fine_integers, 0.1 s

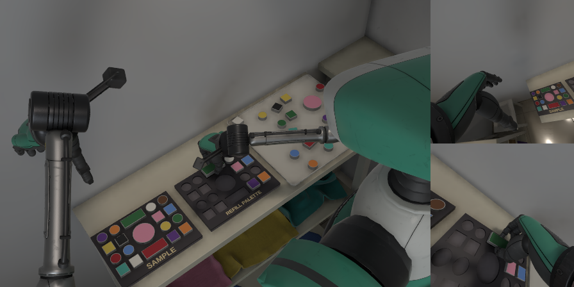R 546 -108 33, 1 0 -100, 98 -21 1, 12, tips 14 28 124, 15 65 125, 7 45 62, -10 43 56, -22 42 51. L 499 262 470, 0 0 -100, -100 0 0, 96, tips 15 12 123, 21 -106 124, 4 -106 125, -13 -107 122, -28 -104 102. Base. Camera -58 442 1096, 47 -44 -77, -74 -67 -7
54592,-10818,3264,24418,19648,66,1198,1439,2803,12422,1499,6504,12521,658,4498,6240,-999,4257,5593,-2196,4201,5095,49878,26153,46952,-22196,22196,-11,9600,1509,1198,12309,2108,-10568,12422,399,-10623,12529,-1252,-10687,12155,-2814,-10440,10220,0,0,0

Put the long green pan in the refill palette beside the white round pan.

54526,-10761,2728,24493,19534,68,0,1521,3988,12130,1661,5403,12229,658,4501,6232,-1047,4205,5630,-2128,4125,5081,49864,26157,46930,-22195,22197,-10,9600,1509,1198,12309,2107,-10568,12422,399,-10623,12529,-1252,-10687,12155,-2814,-10440,10220,10,-2,0
